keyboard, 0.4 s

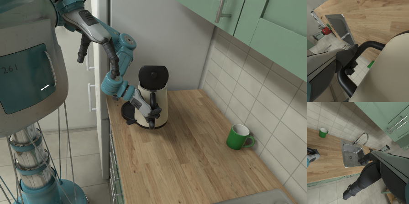R -117 267 524, 0 100 0, 87 0 -49, 96, tips 15 -12 123, 21 106 124, 4 106 125. L 91 525 717, 83 25 50, -41 -33 85, 0, tips 60 -100 76, 22 -47 81, 8 -35 71. Camera 713, 6 57 82, 99 -11 0

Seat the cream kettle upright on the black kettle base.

L> a20 f2 w68 q13 index 0 1 1 middle 0 1 5
